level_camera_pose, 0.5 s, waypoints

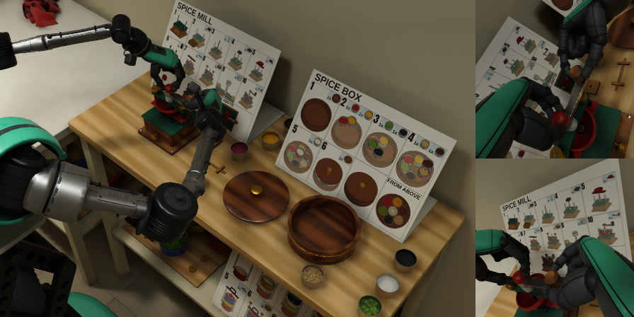R -132 1051 1228, -66 47 58, 66 0 75, 10, tips 16 29 124, 15 64 125, 7 45 63, -10 43 56, -22 42 51. L -198 1054 1290, 1 100 2, -99 1 -14, 15, tips 15 -32 124, 24 -63 125, 6 -61 124, -10 -43 56, -22 -42 51. Base. Camera 1231, 0 72 69, 100 0 0
R467763557434547558566500575010t500500500i500500500m500500500r500500500l500500500 L450763572501600502401501486015t500500500i500500500m500500500r500500500l500500500 B500500500

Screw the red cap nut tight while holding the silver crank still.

R467763557434547558566500575000t498511497i502489497 L451763572501600501400501495000t503467485i496519493m499513494r500501500l501501501
